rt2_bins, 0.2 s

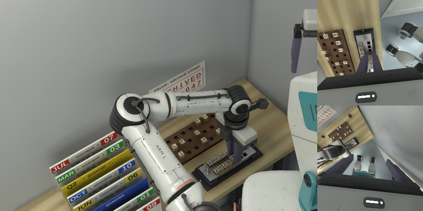R 439 -32 1188, 0 0 -100, 0 -100 0, 128. L 412 174 831, 0 0 -100, -77 -64 0, 16. Camera -490 201 2149, 63 13 -76, 10 -99 -9

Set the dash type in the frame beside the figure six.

0 128 128 128 128 128 128 0 128 128 121 128 128 126 255
